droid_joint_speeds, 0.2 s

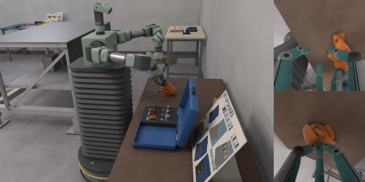R joints 89 27 -104 124 -149 77 114, 467 -12 89, 39 31 -87, -83 52 -19, 0, tips 0 -10 148, 5 5 149, -5 4 148. L joints 97 36 -97 120 -118 102 60, 421 137 140, 0 -1 -100, 99 16 0, 55, tips 0 36 146, 31 -18 146, -31 -18 146. Torso joints 342. Base. Camera 601 -1601 735, -19 90 -40, 98 19 -4

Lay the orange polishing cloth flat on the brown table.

[0.05, -0.01, -0.01, 0.00, 0.06, -0.01, -0.08, 0.87, 0.000, 0.000, 0.000, 0.000, 0.000, 0.000, 0.000, 0.000, 0.000, 0.00, 0.02, 0.01, -0.03, 0.04, -0.02, -0.10, 0.62, 0.000, -0.015, 0.000, -0.010, 0.005, 0.000, 0.010, 0.005, 0.000, 0.000, 0.000, 0.000, 0.00]
